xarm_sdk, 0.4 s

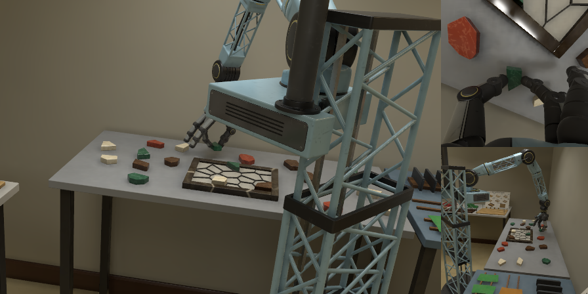R 691 -299 63, 2 3 -100, 30 95 3, 25, tips 0 -25 176, 30 108 169, 0 23 178, -30 108 170. Base. Camera -647 968 681, 68 -66 -33, -67 -74 11
arm.set_servo_cartesian([690.7, -299.2, 63.2, 178.0, 0.8, 162.7])
arm.set_gripper_position(140)
arm.move_thumb(0.0, -25.4, 175.6)
arm.move_index(30.3, 108.0, 169.4)
arm.move_middle(0.0, 23.1, 177.9)
arm.move_ring(-30.3, 107.7, 169.6)
base.move(0.0, 0.0, 0.0)

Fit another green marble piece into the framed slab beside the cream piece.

arm.set_servo_cartesian([624.8, -263.2, 81.7, 177.9, 0.2, 132.7])
arm.set_gripper_position(58)
arm.move_thumb(0.0, -17.9, 173.6)
arm.move_index(30.3, 98.1, 174.7)
arm.move_middle(0.0, 11.7, 174.6)
arm.move_ring(-30.3, 98.0, 175.7)
base.move(0.1, 0.0, 0.0)
